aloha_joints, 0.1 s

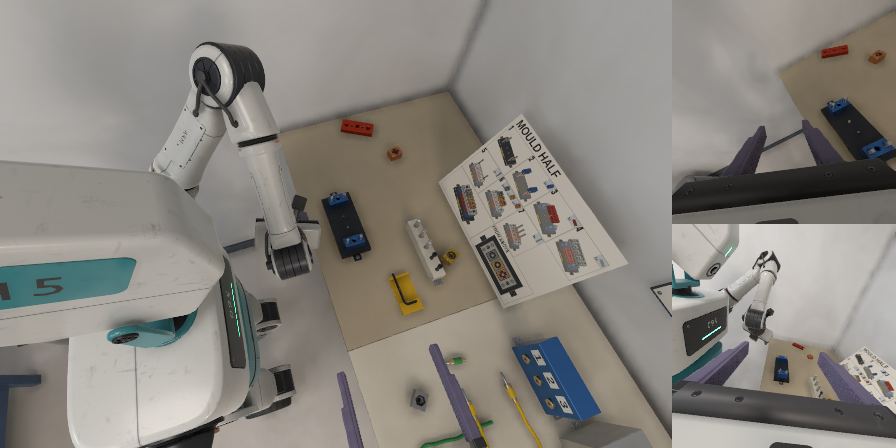R joints 47 41 8 111 -56 94 -27, 369 -169 1268, 3 98 -21, 100 -1 10, 128. L joints 142 9 -123 128 -53 95 162, 274 227 1067, 2 73 -69, 95 -22 -20, 67. Torso joints 374. Base. Camera 287 -152 1780, 13 40 -91, 96 -28 1
[2.472, 0.155, -2.139, 2.241, -0.933, 1.660, 2.826, 0.52, 0.816, 0.708, 0.147, 1.932, -0.972, 1.632, -0.478, 1.00, 0.374, 0.000, 0.000, 0.000]

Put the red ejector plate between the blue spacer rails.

[2.474, 0.158, -2.138, 2.246, -0.933, 1.659, 2.828, 0.52, 0.817, 0.707, 0.146, 1.933, -0.973, 1.631, -0.478, 1.00, 0.374, 0.000, 0.000, 0.077]
